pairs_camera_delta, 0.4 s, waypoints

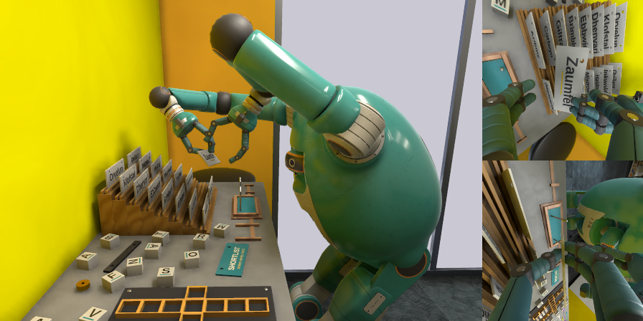R -108 -32 1090, 67 74 -6, 73 -67 -16, 0, tips 0 -8 145, 12 8 147, -12 8 147. L -62 -38 1036, -60 78 20, -78 -62 7, 84, tips 0 51 145, 12 -50 147, -12 -50 147. Base. Camera 414, -1 -97 -24

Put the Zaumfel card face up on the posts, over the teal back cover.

R: position x=+1 y=+0 z=-4 rotation rx=-0.4 ry=+1.1 rz=-2.4 grip=+1 thumb thumb_x=+0 thumb_y=+12 thumb_z=-6 index index_x=+0 index_y=-10 index_z=-5 middle middle_x=+0 middle_y=-10 middle_z=-5 | L: position x=-15 y=+10 z=+2 rotation rx=-0.7 ry=+0.7 rz=+7.6 grip=+1 thumb thumb_x=+0 thumb_y=+0 thumb_z=+0 index index_x=+0 index_y=-1 index_z=+0 middle middle_x=+0 middle_y=-1 middle_z=+0 | base forward=+0 left=+0 turn_left=+0.0
